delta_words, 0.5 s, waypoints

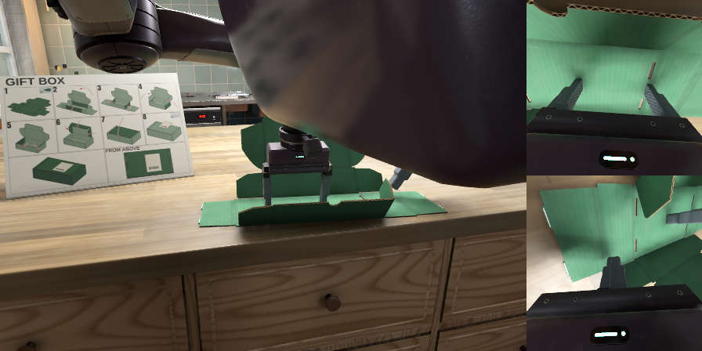R 279 236 691, -56 83 -6, -83 -56 -8, 0. L 60 253 626, -1 99 11, -100 0 -9, 99. Base. Camera 268, -1 30 95, 100 2 0

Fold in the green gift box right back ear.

R left 15 down 5 away 55 tipaway 1 tipleft 4 L down 16 near 2 tipaway 0 close 1 B500500500
